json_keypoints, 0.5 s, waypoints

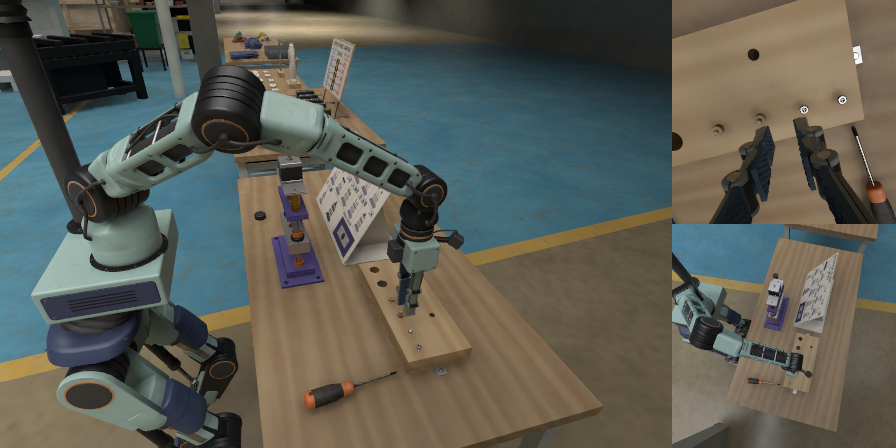R 590 -190 115, 0 1 -100, -1 -100 -1, 24. Base. Camera 278 -740 699, 22 82 -53, 96 -26 0
{"arm": {"points": [590.1, -191.0, 234.7, 590.6, -168.2, 114.9, 590.2, -211.9, 114.5]}, "base": [0.0, 0.0, 0.000]}

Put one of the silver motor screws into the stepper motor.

{"arm": {"points": [594.8, -215.7, 214.7, 596.0, -193.7, 94.8, 595.5, -237.4, 94.7]}}
